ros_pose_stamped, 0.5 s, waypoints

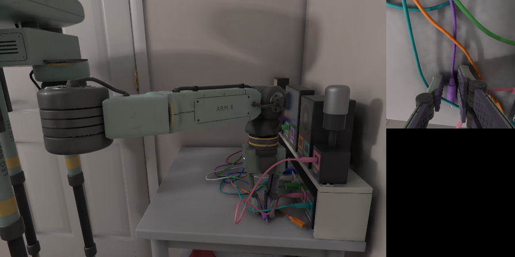R 738 -96 19, 1 -5 -100, 99 13 0, 18. Base. Camera 659 -620 350, -14 96 -26, 99 13 -4
pose: {position: {x: 0.7380, y: -0.0956, z: 0.0190}, orientation: {x: 0.658, y: 0.753, z: -0.016, w: 0.020}}
gripper: {position: 0.0183}
base: {forward: 0.0000, left: 0.0000, turn_left: 0.000}

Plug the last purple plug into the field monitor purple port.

pose: {position: {x: 0.7383, y: -0.0970, z: 0.0180}, orientation: {x: 0.657, y: 0.753, z: -0.017, w: 0.020}}
gripper: {position: 0.0184}
base: {forward: 0.0001, left: 0.0000, turn_left: 0.000}
